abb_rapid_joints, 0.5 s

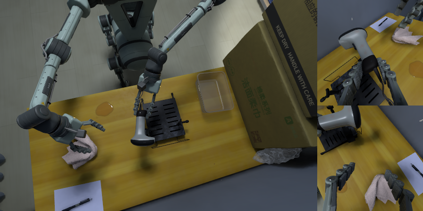R joints 94 28 -43 36 -109 100 -39, 768 -298 198, 29 36 -88, 71 -70 -5, 84. L joints 126 14 -119 86 92 -38 46, 706 -89 193, 64 -38 -67, -53 -85 -3, 39. Torso joints 218. Camera 854 -126 886, -22 16 -96, 26 96 10
T_ROB_R: MoveAbsJ [93.6,27.5,-42.7,35.9,-109.3,100.5,-38.7], vmax, fine, tool0;
T_ROB_R: g_MoveTo 83.7;
T_ROB_L: MoveAbsJ [126.1,13.9,-118.8,86.1,92.4,-37.6,46.1], vmax, fine, tool0;
T_ROB_L: g_MoveTo 39.1;
Set_torso [218.0];

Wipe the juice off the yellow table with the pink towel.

T_ROB_R: MoveAbsJ [88.7,34.4,-43.2,33.9,-110.2,96.4,-49.5], vmax, fine, tool0;
T_ROB_R: g_MoveTo 99.5;
T_ROB_L: MoveAbsJ [124.9,40.0,-117.2,103.6,97.2,-30.0,18.1], vmax, fine, tool0;
T_ROB_L: g_MoveTo 30.2;
